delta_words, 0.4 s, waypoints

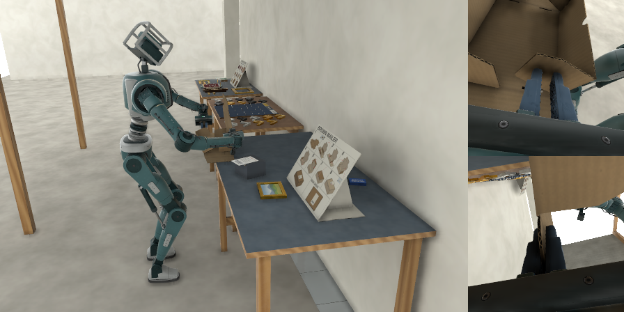R -33 638 2132, -15 8 99, -98 9 -16, 3. L -204 685 2353, 11 47 -87, -99 0 -13, 13. Base. Camera 1567, -1 34 94, 100 2 0

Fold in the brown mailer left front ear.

R right 0 tipaway 0 close 3 L left 14 down 12 near 50 tipaway 0 B500500500
